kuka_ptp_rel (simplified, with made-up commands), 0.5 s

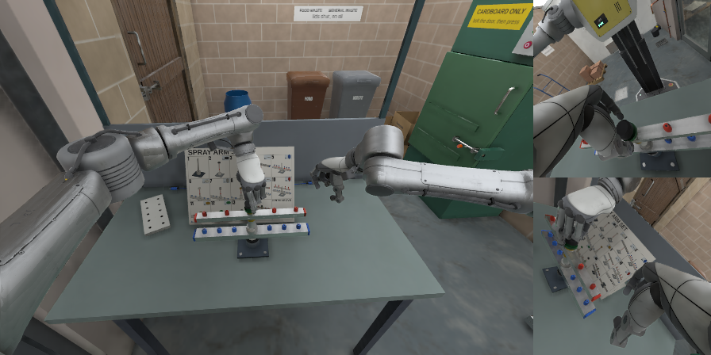R joints 63 71 -64 125 58 -57 47, 626 -211 243, 1 1 -100, 88 47 1, 29, tips 15 19 122, 17 81 123, 7 47 80, -11 43 71. L joints 86 25 -71 64 124 -98 -101, 634 15 211, 0 1 -100, 93 36 0, 29, tips 13 -19 134, 16 -82 136, 7 -47 78, -11 -44 69. Torso joints 781. Base. Head -4 37. Camera 144 -7 674, 80 -5 -60, -6 -100 0

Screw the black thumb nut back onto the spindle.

R: PTP_REL {A1 -1.01, A2 -0.34, A3 0.77, A4 -0.05, A5 -0.49, A6 -0.28, A7 -0.21}
R: GRIP(29.2)
L: PTP_REL {A1 -2.98, A2 13.37, A3 -2.45, A4 20.35, A5 -2.19, A6 30.55, A7 39.39}
L: GRIP(28.9)
L: SET_ring({ring_x -0.1, ring_y 0.4, ring_z 1.5})
SET_torso({t1 3.4})
